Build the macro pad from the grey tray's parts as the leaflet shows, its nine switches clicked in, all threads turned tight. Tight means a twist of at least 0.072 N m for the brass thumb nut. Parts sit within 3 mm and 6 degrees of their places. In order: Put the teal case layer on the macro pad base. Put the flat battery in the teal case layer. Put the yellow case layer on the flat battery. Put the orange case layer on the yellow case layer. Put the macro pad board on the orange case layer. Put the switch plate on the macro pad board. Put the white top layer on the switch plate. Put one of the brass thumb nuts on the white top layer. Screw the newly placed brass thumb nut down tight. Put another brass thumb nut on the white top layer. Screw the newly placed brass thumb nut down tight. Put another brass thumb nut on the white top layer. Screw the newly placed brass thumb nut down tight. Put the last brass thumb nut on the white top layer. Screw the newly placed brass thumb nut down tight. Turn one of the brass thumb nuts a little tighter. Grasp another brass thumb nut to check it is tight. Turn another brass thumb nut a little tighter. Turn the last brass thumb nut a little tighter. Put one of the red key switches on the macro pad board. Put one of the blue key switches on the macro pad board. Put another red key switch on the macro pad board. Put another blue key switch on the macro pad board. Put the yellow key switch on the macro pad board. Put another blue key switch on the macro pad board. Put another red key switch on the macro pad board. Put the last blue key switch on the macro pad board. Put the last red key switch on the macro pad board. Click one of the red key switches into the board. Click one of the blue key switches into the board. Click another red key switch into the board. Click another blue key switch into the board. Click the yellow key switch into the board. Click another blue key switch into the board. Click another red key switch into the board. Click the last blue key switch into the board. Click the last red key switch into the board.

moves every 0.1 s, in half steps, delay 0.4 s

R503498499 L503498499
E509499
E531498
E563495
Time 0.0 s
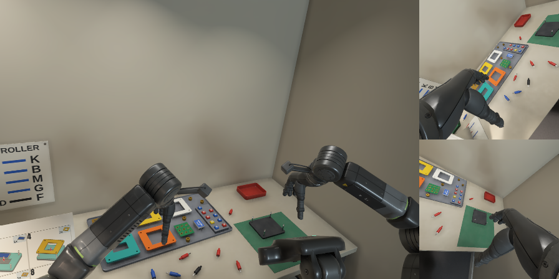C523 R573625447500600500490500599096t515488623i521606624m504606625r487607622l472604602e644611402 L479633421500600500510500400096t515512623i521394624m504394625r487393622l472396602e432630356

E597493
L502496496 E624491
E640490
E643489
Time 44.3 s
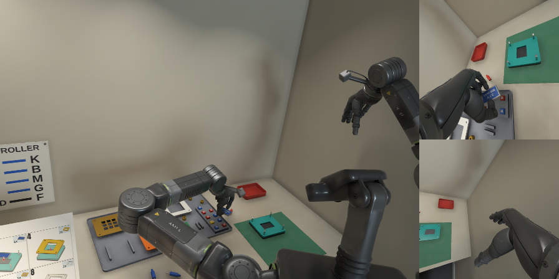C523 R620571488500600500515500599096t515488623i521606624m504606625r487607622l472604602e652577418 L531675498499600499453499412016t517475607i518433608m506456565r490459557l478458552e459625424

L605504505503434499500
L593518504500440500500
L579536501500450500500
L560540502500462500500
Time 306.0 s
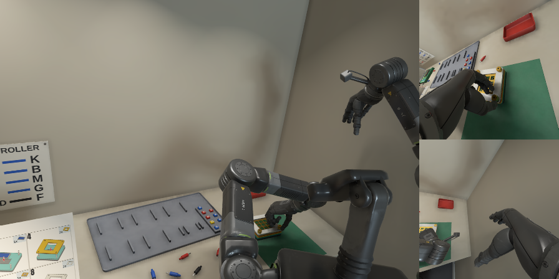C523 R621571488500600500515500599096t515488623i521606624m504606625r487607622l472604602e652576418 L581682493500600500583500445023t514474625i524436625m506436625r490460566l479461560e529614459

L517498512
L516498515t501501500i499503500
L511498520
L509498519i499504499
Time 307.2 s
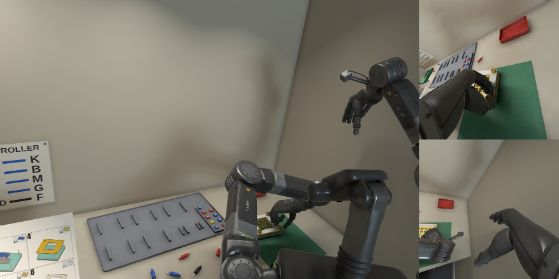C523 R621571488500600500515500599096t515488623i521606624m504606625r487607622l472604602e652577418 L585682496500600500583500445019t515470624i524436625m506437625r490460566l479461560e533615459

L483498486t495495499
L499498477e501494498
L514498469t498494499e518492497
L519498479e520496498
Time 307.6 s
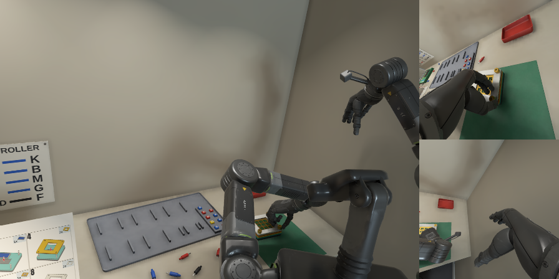C523 R621571488500600500515500599096t515488623i521606624m504606625r487607622l472604602e652577418 L583682494500600500583500445022t518473625i524436625m506436626r490460566l479461560e530614459

L513498500t501501500
L514498510
L519498512t502502500
L516498515i499502499
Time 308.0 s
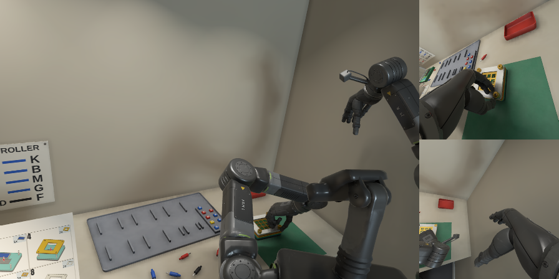C523 R620571488500600500515500599096t515488623i521606624m504606625r487607622l472604602e652577418 L582682490500600500583500445018t513469624i524436625m506436626r490460566l479461560e530613459

L511498520i499504499
L509498518m500501499
L509498513i500501500
L490498512i500499500
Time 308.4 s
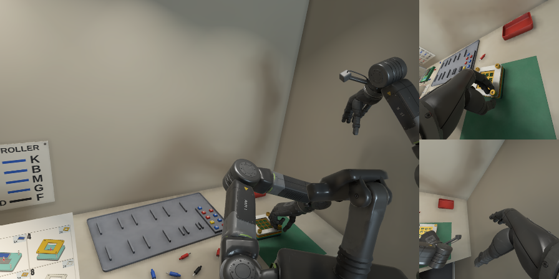C523 R620571488500600500515500599096t515488623i521606624m504606625r487607622l472604602e652576418 L585682491500600500584500445020t514470624i524433626m506436626r490460566l479461560e533614459

L469496511m500504498
L469496507m500502499
Lm500500501
L494498498m500499501
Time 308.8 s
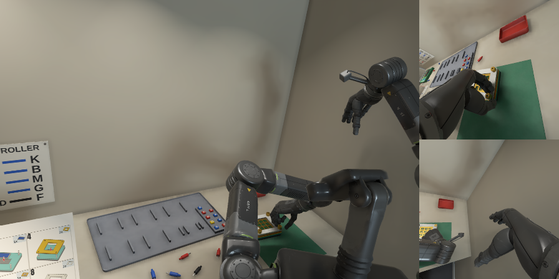C523 R620571488500600500515500599096t515488623i521606624m504606625r487607622l472604602e652576418 L587682495500600500583500445020t515470624i523437625m506434626r490460566l479461560e536615459

Lt498496500
hold
L495498494t498495499
L495498488t497494499
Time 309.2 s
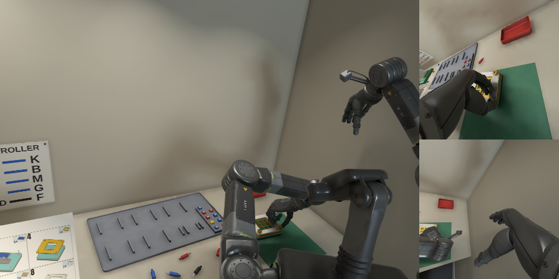C523 R621571488500600500515500599096t515488623i521606624m504606625r487607622l472604602e652576418 L583682497500600500583500445022t517473625i523436625m506437625r490460566l479461560e532615459

L493500483
L489500482t496494499
L484498483t495494498
L481498486t494494498
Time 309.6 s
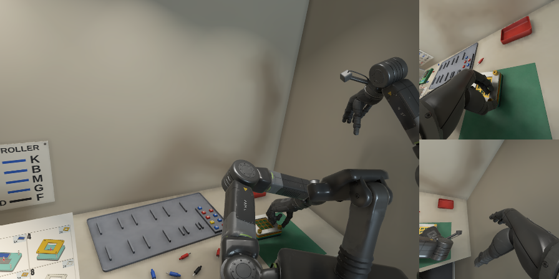C523 R621571488500600500515500599096t515488623i521606624m504606625r487607622l472604602e652576418 L583682497500600500583500445022t517473625i523436625m506436625r490460566l479461560e532615459

L489498482t494492498
L506498473
L518498474t500495499e520494498
L516498490t503502500
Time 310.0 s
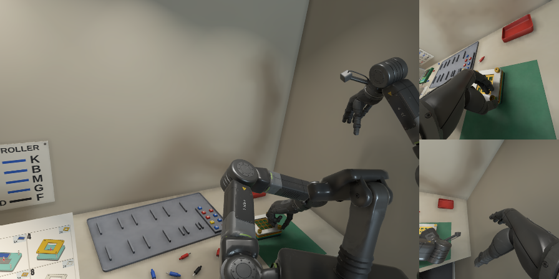C523 R621571488500600500515500599096t515488623i521606624m504606625r487607622l472604602e652576418 L583682494500600500583500445022t517473625i523436625m506436625r490460566l479461560e530614459

L513496506t503504501
L517496512
L519498514t501503501i500502500
L513498519
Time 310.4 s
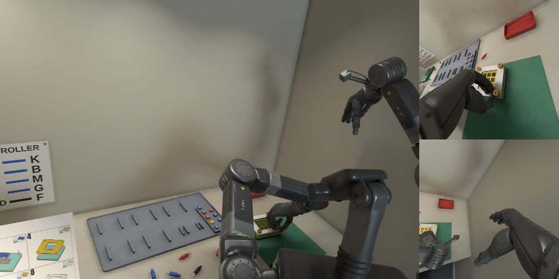C523 R620571488500600500515500599096t515488623i521606624m504606625r487607622l472604602e652576418 L583682490500600500583500445015t512466623i523436625m506436625r490460566l479461560e530614459

L509498519i500504500
L512498516
L503498503i501500500
L485498489i500499500m500503499
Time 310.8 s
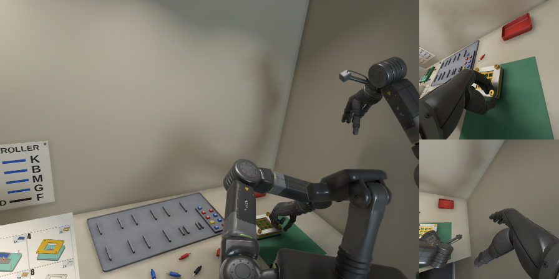C523 R620571488500600500515500599096t515488623i521606624m504606625r487607622l472604602e652576418 L586682492500600500583500445020t514469624i524433626m506436625r490460566l479461560e534614459

L474498484m500504499
hold
Lm500501500
Lm500499500
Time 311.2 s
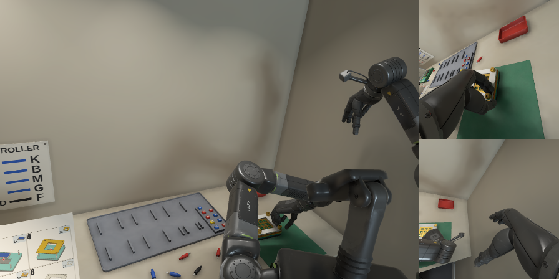C523 R621571488500600500515500599096t515488623i521606624m504606625r487607622l472604602e652576418 L587682495500600500583500445020t515470625i524437626m506434626r490460566l479461560e536615459

hold
hold
hold
L497498497
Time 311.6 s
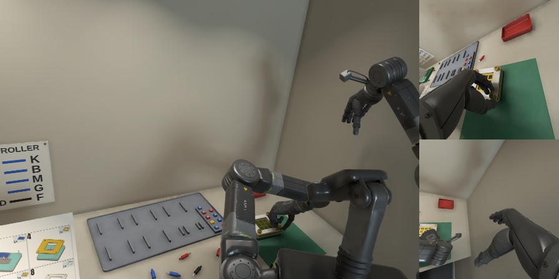C523 R621571488500600500515500599096t515488623i521606624m504606625r487607622l472604602e652576418 L584682493500600500583500445019t515470625i524436626m506437625r490460566l479461560e532614459

L496498499
hold
hold
hold
hold
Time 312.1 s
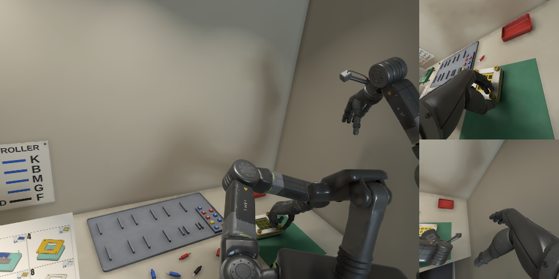C523 R621571488500600500515500599096t515488623i521606624m504606625r487607622l472604602e652576418 L584682493500600500583500445019t515470625i524436626m506436625r490460566l479461560e532614459

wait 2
L501498496502500501500t500494500i500506500m500505500
L504500495503500503500
L504500495t500494500i500506500m500505500
Lt500497499i500502499m500500499
Lt501491497i499505498m500502499r500500499l500500499
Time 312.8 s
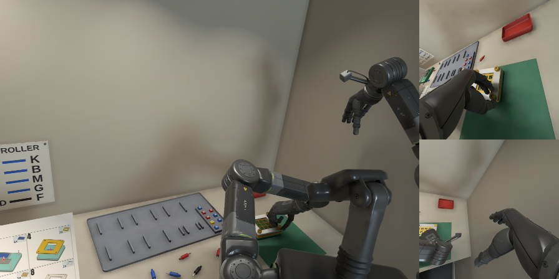C523 R621571488500600500515500599096t515488623i521606624m504606625r487607622l472604602e652576418 L584682493500600500583500445019t515470625i524436626m506436625r490460566l479461560e532614459

Lt502485494i498509496m500506497r500500497l501500497
L501498498t502481493i498511496m500508497
Lr500500497l501499497
Lt503488496i498508497m499504498r500500497l501499497
hold
Lr500500497l500500498
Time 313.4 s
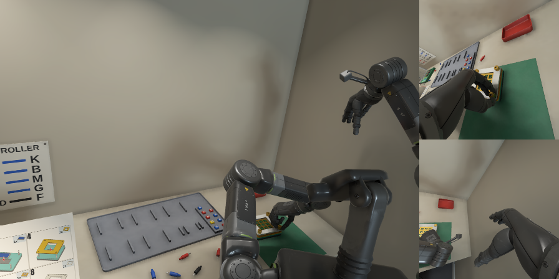C523 R621571488500600500515500599096t515488623i521606624m504606625r487607622l472604602e652576418 L584682493498600501583502445009t514465624i524441625m506442624r490460565l479461559e533614459

Ll500500498
Lm500503499r500499497l500500498
hold
L499496497500504500500i499509497l500499498
L499496497500520500500
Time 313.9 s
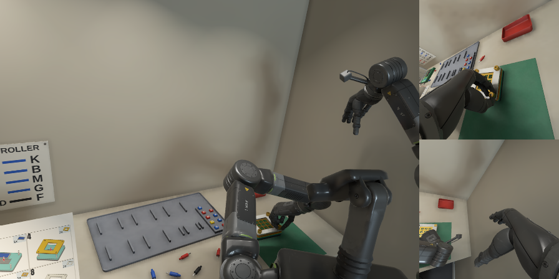C523 R621571488500600500515500599096t515488623i521606624m504606625r487607622l472604602e652576418 L585682493498600501583502445008t514464624i523441625m505443624r490460560l479460554e533614459

L499498497500542500500r499499499e471486497
L499498497500570500500
L497496497500592500500
L496498499500604500500t501488496r500498499l500499500e405486489
L496498499500608500500
